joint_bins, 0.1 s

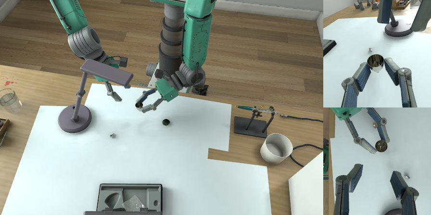R joints 124 11 37 93 -19 -30 124, 542 -40 128, 5 47 -88, 99 -11 0, 52. L joints 122 -18 6 114 -30 65 -173, 543 31 78, 64 -66 -38, -72 -69 0, 27. Torso joints 237. Base. Camera 1035 264 848, -54 -17 -82, -31 95 0

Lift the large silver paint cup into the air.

125 119 129 123 129 131 132 114 132 128 126 139 139 135 127 0 128 128 128 128
